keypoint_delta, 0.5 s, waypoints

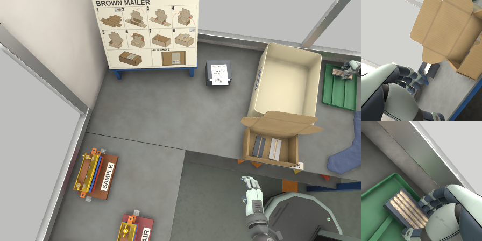R 833 980 600, -3 100 3, 30 -2 96, 40, tips 13 13 104, 17 65 105, 3 65 105, -10 65 102. L 235 826 26, -17 88 45, -18 42 -89, 56, tips 12 -5 104, 18 -74 105, 3 -73 105, -10 -74 102. Base. Camera 1827, 0 94 33, 100 0 0

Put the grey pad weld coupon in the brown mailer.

R499488496504500515495501487t500522495i501487497m500492498r500498500 L500500499t500500500i500500500m500500500r500500500 B500500500
